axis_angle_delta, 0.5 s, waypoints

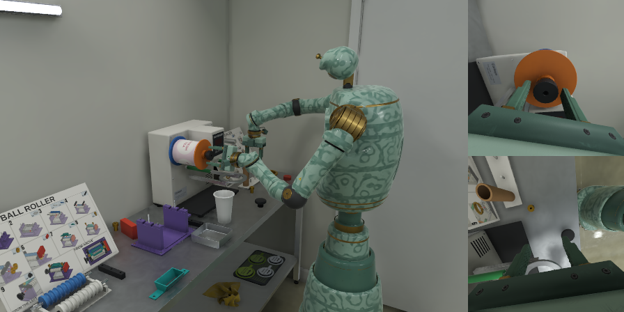R 471 -229 975, 1 1 -100, -97 26 -1, 62. L 617 29 1060, 96 -27 0, -8 -30 95, 60. Base. Camera 120 1532 1520, 24 -93 -28, -97 -25 -1

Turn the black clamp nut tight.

right position: 0.0 0.0 0.0
left position: 0.0 0.1 0.0; rotation: -0.96 0.28 0.09 5.5; gripper: 4.0
base: 0.0 0.0 0.0
